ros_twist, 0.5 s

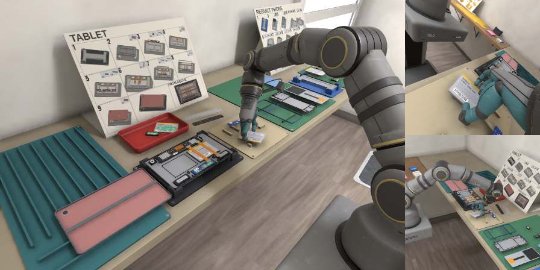R 448 -111 864, -18 -8 -98, -28 96 -2, 29, tips 14 11 92, 13 69 92, 5 37 55. Base. Camera 100 446 1303, 58 -59 -57, -69 -72 4

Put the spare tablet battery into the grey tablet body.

twist: {linear: {x: 0.004, y: 0.002, z: 0.022}, angular: {x: 0.00, y: 0.00, z: 0.00}}
gripper: {position: 0.014}
thumb: {thumb_x: 0.000, thumb_y: 0.004, thumb_z: -0.002}
index: {index_x: 0.000, index_y: -0.002, index_z: -0.002}
middle: {middle_x: 0.000, middle_y: 0.000, middle_z: 0.000}
cmd_vel: {linear: {x: 0.000, y: 0.000}, angular: {z: 0.000}}
